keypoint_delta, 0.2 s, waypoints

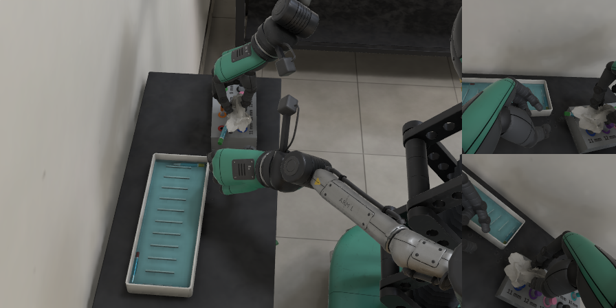R 5 857 876, 0 100 -2, -100 0 1, 8, tips 12 29 126, 24 53 126, 8 51 127, -10 43 56, -22 41 51. L -1 872 760, -6 70 71, 100 -1 9, 13, tips 15 -27 125, 15 -67 125, 6 -43 74, -10 -40 66, -21 -39 60. Base. Camera 960, 0 75 66, 100 0 0

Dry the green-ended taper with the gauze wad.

R510481603492498475508498473t505521495i498491497m497489494r500500500l500500500 L468510565529500494539500506t500500500i500500500r500500500l500500500 B500500500
